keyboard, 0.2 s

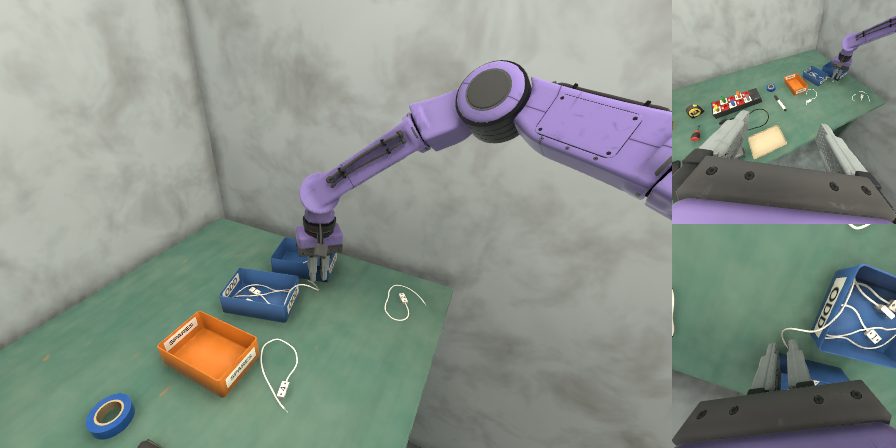R -40 489 598, -5 100 3, -97 -4 -26, 15. L 39 138 -57, -53 52 67, 84 19 52, 94. Camera 540, 0 51 86, 100 0 0

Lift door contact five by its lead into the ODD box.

R> d1 f19 k1 l1
